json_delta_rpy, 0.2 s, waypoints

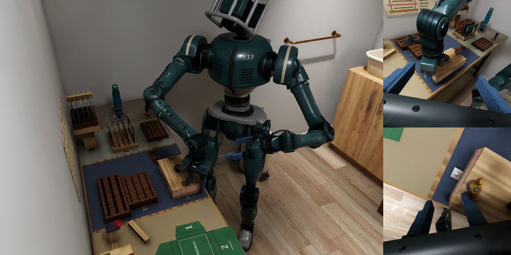R 474 -30 77, -1 -1 -100, -11 -99 1, 50. L 432 106 264, -4 -91 -42, -100 7 -5, 110. Base. Camera 1362 322 980, -77 -32 -55, -38 92 -1

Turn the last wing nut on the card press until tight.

{"right": {"position": {"x": 29.1, "y": -11.1, "z": 0.1}, "rotation": {"roll": 0.0, "pitch": 0.0, "yaw": -3.9}}, "left": {"position": {"x": 0.2, "y": -0.3, "z": -0.1}}, "base": {"forward": 0.0, "left": 0.1, "turn_left": 0.0}}
